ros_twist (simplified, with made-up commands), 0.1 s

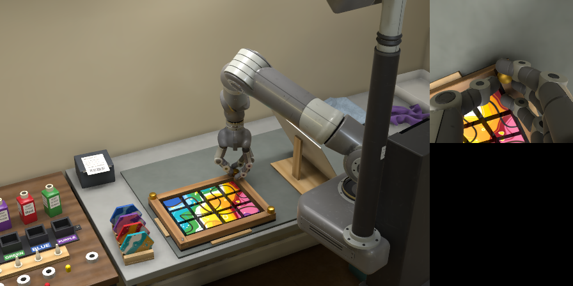R 641 -35 67, 1 -1 -100, -62 -79 0, 17, tips 0 -14 173, 30 1 173, 0 26 179, -30 10 177. Base. Camera -825 1214 1363, 67 -53 -52, -63 -78 -1

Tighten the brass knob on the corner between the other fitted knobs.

twist: {linear: {x: 0.006, y: -0.015, z: 0.003}, angular: {x: 0.00, y: -0.02, z: 0.36}}
gripper: {position: 0.042}
thumb: {thumb_x: 0.000, thumb_y: -0.046, thumb_z: 0.004}
index: {index_x: 0.000, index_y: 0.037, index_z: 0.008}
middle: {middle_x: 0.000, middle_y: 0.000, middle_z: 0.000}
ring: {ring_x: 0.000, ring_y: 0.000, ring_z: 0.000}
cmd_vel: {linear: {x: 0.000, y: 0.000}, angular: {z: 0.00}}
